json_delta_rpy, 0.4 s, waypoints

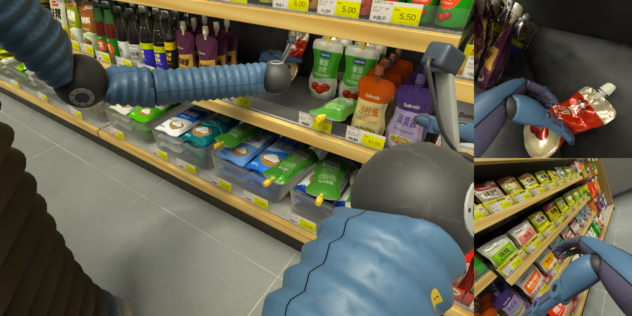R 797 -17 657, 45 86 -26, 89 -46 0, 116, tips 15 -27 139, 23 111 142, 6 111 142, -11 111 137. L 772 754 479, 73 65 -19, 67 -75 0, 44, tips 14 2 144, 23 -56 141, 6 -60 143, -10 -64 138. Camera 468 -317 866, 10 81 -58, 99 -13 -2

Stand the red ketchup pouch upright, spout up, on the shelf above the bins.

{"right": {"position": {"x": 0.0, "y": -0.2, "z": 0.1}, "rotation": {"roll": 0.0, "pitch": -0.1, "yaw": 0.0}}, "left": {"position": {"x": 0.6, "y": 0.5, "z": -0.6}, "rotation": {"roll": -0.1, "pitch": 0.0, "yaw": 0.0}, "grip": 0.78, "thumb": {"thumb_x": 1.1, "thumb_y": 12.6, "thumb_z": -1.7}, "index": {"index_x": -0.4, "index_y": -38.7, "index_z": 2.5}, "middle": {"middle_x": 0.1, "middle_y": -36.4, "middle_z": 0.2}, "ring": {"ring_x": 0.0, "ring_y": -33.1, "ring_z": 0.7}}}
